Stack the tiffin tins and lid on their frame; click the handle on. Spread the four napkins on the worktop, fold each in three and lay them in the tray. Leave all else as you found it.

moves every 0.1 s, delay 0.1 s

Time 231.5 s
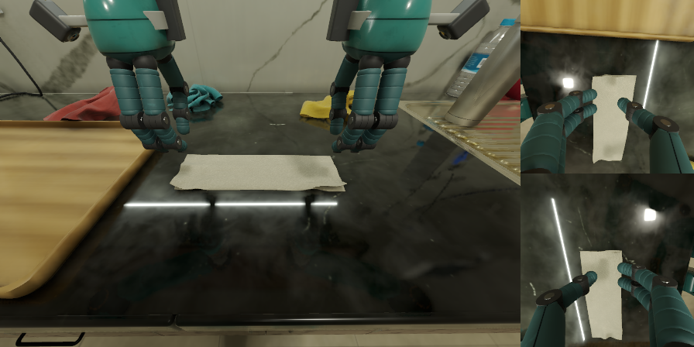C542 R521530304500600500499500400029t500477646i512522646m488523646e591462280 L464531305500600500500500600029t500523645i512478647m488478646e395460279 E500542

R500501500500506500500i500503500m500503500 L500501501500506500500
R500501500501508500500 L501501501500508500500
R499502501501510500500 L502502501500511500500
R498503501500512500500 L502502501500513500500
R498503501500513501500 L501502501500513500500
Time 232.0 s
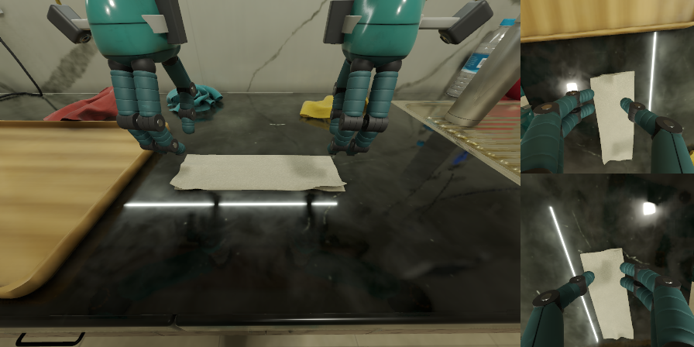C542 R521531304501600501484501401036t500473646i512526647m488526646e591462281 L464532306500600500516500599036t500527645i512474647m488474646e395461279 E500542

R498502500500513501500 L501502501500513500500
R499502500500513500500 L502502501501513500500
R499502501500513500500e498498501 L502502501501512500500
R498502501500513500500 L501503501500512500500
R498502501500513500500 L501503502500513500500
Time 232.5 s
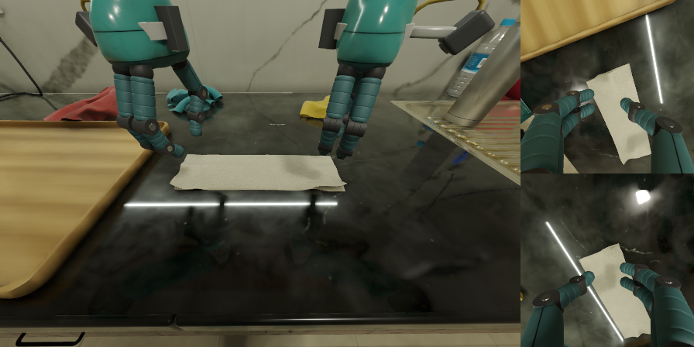C542 R520532305500600500462500407036t500473646i512526647m488526646e590463281 L465533306500600501538499593036t500527645i512474647m488474646e396462280 E500542

R498502501500513500500 L501502502500513500500
R499502501500512500500 L502502501500513500500
R499502501500512500500 L502502501500513500500
R499502501500513501500 L501502501500513501500
R498502501500513501500 L501502501500513501500
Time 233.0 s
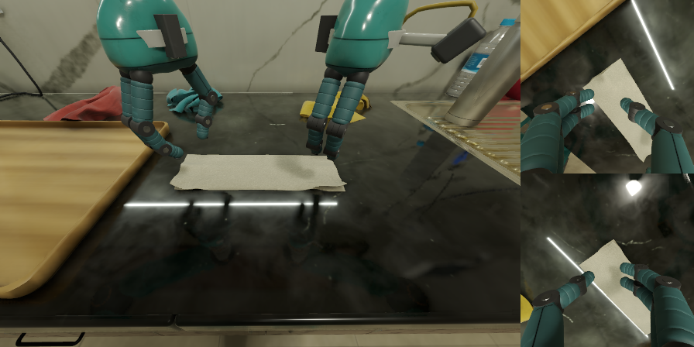C542 R519533305500600500439500421036t500473646i512526647m488526646e589464281 L466534307500600500561500579036t500527645i512474647m488474646e397463280 E500542

R499502500500513500500 L502502501500513500500
R498502500500513500500 L502502501500512500500
R498502501500513500500 L501502501500512500500
R499502501500512500500 L501502501500513500500
R499502501501512500500 L502502501500513500500
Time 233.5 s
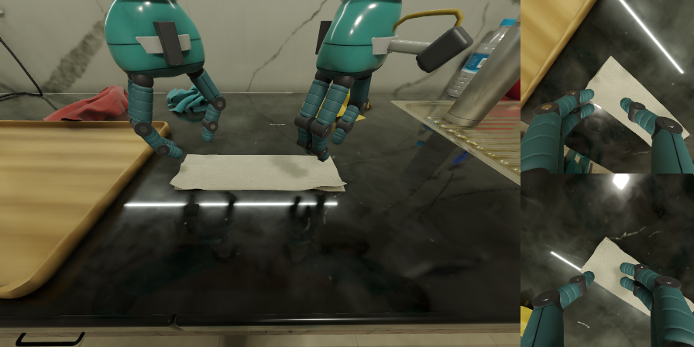C542 R518534306500600500421500439036t500473646i512526647m488526646e588465282 L467535308499600500579500562036t500527645i512474647m488474646e398463281 E500542

R498502501501513500500 L502502501500513500500
R498502500500513500500 L501502501500513500500
R498503501500513500500 L501503501500512500500
R499503501500513501500e499499501 L502503502500512500500
R499502501500513501500 L502502502500513500500e502497501
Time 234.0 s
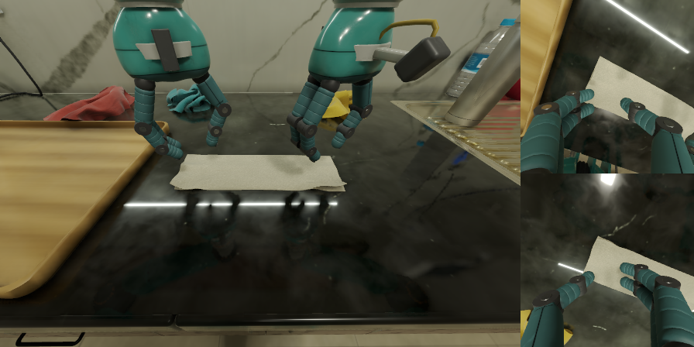C542 R517536306500600500409500458036t500473646i512526647m488526646e587466282 L467537308499600500590501543036t500527645i512474647m488474646e399464281 E500542

R499501501500512500500 L502501501501513500500
R498501501500512500500 L502501501501513500500
R498503500500513500500 L501503501500513500500
R498502501500513500500 L501502502500513500500
R498502501500513500500 L501502501500513500500
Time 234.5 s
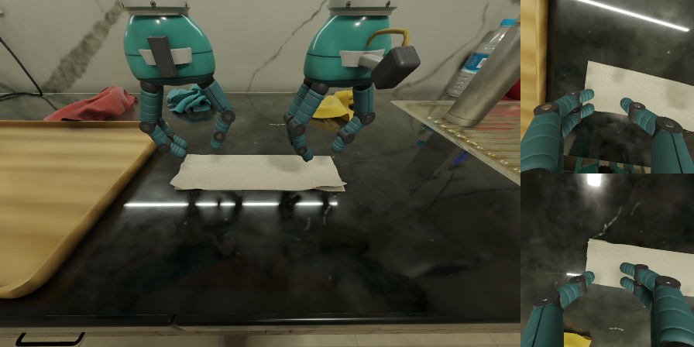C542 R517537306500600500401500484036t500473646i512526647m488526646e587467283 L468538309499600500599500516036t500527645i512474647m488474646e400464282 E500542

R499505500500512501500 L501505501500512500500
R499508500500510501500 L501508501500510500500
R499513501500507500500 L501513501500506500500
R499518501 L501518501500503500500
R500518500 L501518500
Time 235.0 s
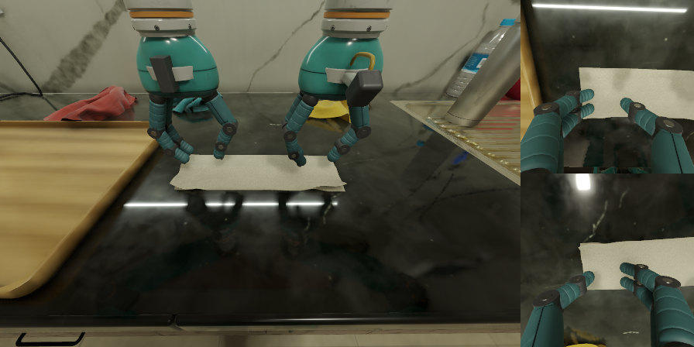C542 R516542307499600500400499502036t500473646i512526647m488526646e586469283 L469543310499600500600501498036t500527645i512474647m488474646e401466282 E500542

R501514500 L500513500
L500507500
R500502500 L500502500
hold
hold
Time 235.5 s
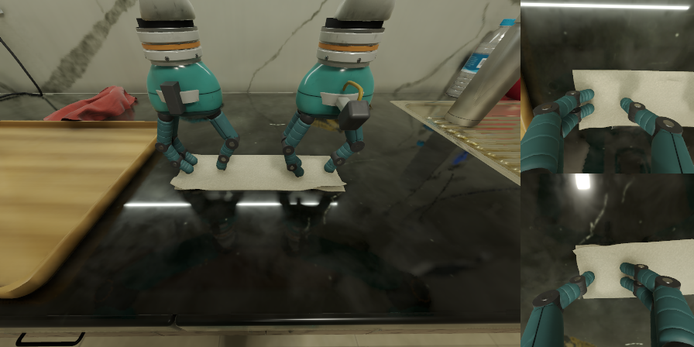C542 R516547307499600500400499502036t500473646i512526646m488526646e585473283 L469547310499600500600501498036t500527645i512474647m488474646e402470283 E500542

hold
hold
R500501500 L500501500
R500502500t500499500 L500502500
hold
R500503500 L500503500m500500501
hold
hold
Lm500499501
Li500500501
hold
Ri500501501
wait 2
R500502500t500504500i500495500m500496500 L501503500t500495500i500505500m500505500
R499502500 L502503500
R498502500t500504500i500495500m500496500 L503502500t500495500i500505500
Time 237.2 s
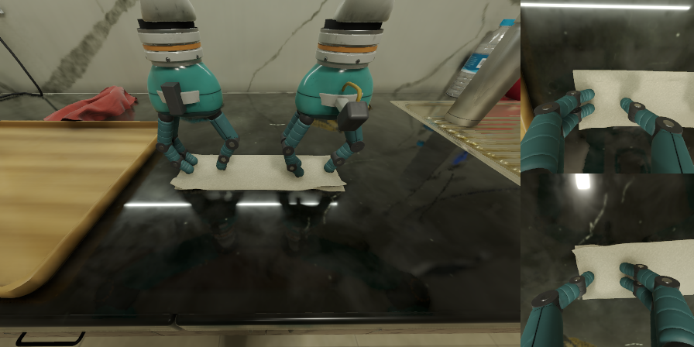C542 R516547307499600500400499502036t500473645i512525647m488526646e585473283 L469548310499600501600501498036t500527645i512474647m488474647e403470283 E500542

R497502500t500504500i500495500m500496500 L503502500t500495500i500505500m500505500
R498502500t500504500i500495500m500496500 L503502500t500495500i500505500m500504500
R498502500t500504500i500496500m500496500 L503503500t500495500i500505500m500504500
R498503500t500504500i500495500m500496500 L503503500t500495500i500505500m500505500
R498503500t500504500m500496500 L503502500t500495500i500505500
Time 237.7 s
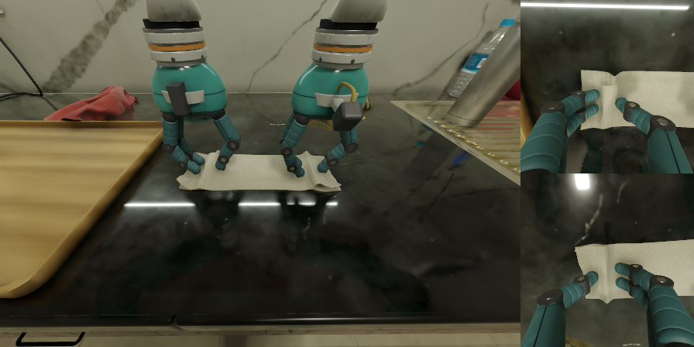C542 R514547307499600500400499502022t500479645i512518646m488519646e584473283 L471548310499600500600501498021t500519646i512482646m488481646e404470283 E500542

R497503500t500504500i500496500m500496500 L503503500t500495500i500504500m500504500
Rt500504500i500496500m500496500 L502503500t500495500i500505500m500504500
R498502500t500504500i500496500m500496500 L502503500t500495500m500504500
R497503500t500504501i500496501m500496501 L503503500t500494500i500505500m500504500
R497503500i500496500m500496500 L502503500t500494500i500505500m500504500
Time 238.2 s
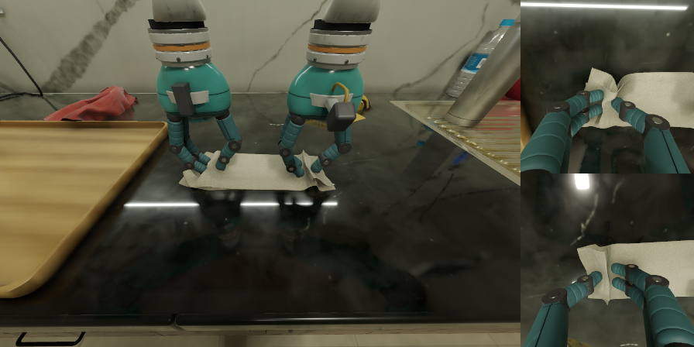C542 R513547307499600500400499502012t500485645i512513646m488514646e583473284 L472548310499600501600501498009t500514646i512488646m488487646e405470284 E500542

R498503500t500504500i500496500m500496500 L502503500t500494500i500505500m500505500
R497503500t500501500i500495500m500495500 L502504500t500494499i500505500m500505500
R497503500i500495500m500495500 L502504500t500494499i500505500m500505500
R498503501i500495500m500495500 L501503500t500499500i500506500m500505500
Ri500494500m500494500 Lt500499499i500501499m500506499
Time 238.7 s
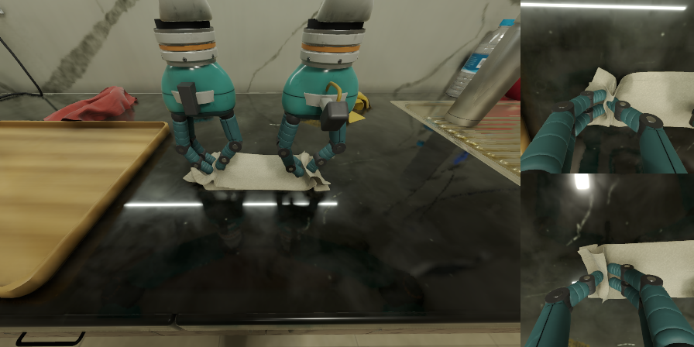C542 R511547307500600500400500502006t500486646i512508647m488508647e581474284 L473548310499600501600501498000t500508646i512492647m488491647e406470284 E500542

R499503500m500494499 Lm500507499
Rt500502499i500494499m500493499 Li500500499m500507499
Rt500511496i500493497m500493497 L501503500t500497499i500502499m500502499
Rt500519492i500487494m500488494 Lt500489495i500508497m500507496
Rt500526488i500483491m500484491 L500503500t500482491i500514494m500512493
